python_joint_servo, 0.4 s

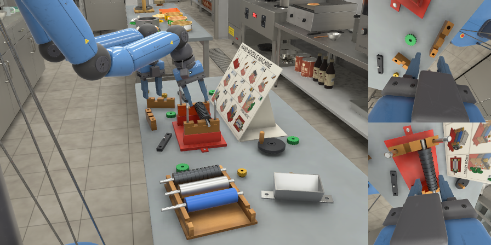R joints -26 21 76 -10 -84 -49, 579 -17 138, 28 -6 -96, 93 -25 29, 45. L joints -5 7 92 0 -99 -77, 479 181 110, 0 0 -100, -99 -14 0, 45. Torso joints 831. Base. Camera 103 -1089 600, 33 84 -42, 92 -38 -4
right.servo_j([-0.453, 0.367, 1.328, -0.181, -1.466, -0.862])
right.gripper.move(0.045)
left.servo_j([-0.090, 0.121, 1.608, -0.004, -1.731, -1.343])
left.gripper.move(0.045)
torso.move(0.831)
base.move(0.000, 0.000, 0.000)

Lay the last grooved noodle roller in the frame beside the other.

right.servo_j([-0.286, 0.312, 1.600, -0.017, -1.809, -0.638])
right.gripper.move(0.052)
left.servo_j([-0.163, 0.066, 1.619, -0.005, -1.686, -1.514])
